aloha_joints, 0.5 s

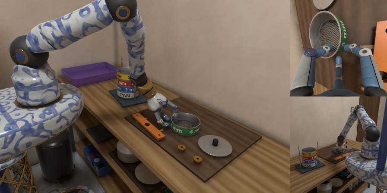R joints 50 58 30 117 48 -45 139, 507 -271 53, 37 -48 -80, -51 61 -61, 33, tips 0 -25 147, 21 12 147, -22 13 147. Torso joints 575. Base. Camera -156 -725 553, 66 61 -43, 69 -72 3
[0.869, 1.012, 0.528, 2.047, 0.835, -0.777, 2.426, 0.23, 0.000, -0.025, 0.147, 0.021, 0.012, 0.147, -0.022, 0.013, 0.147, 0.575, 0.000, 0.000, 0.000]

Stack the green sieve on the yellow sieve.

[0.860, 1.030, 0.521, 2.035, 0.832, -0.786, 2.425, 0.19, 0.000, -0.019, 0.147, 0.016, 0.009, 0.147, -0.018, 0.010, 0.147, 0.575, 0.000, 0.000, 0.000]
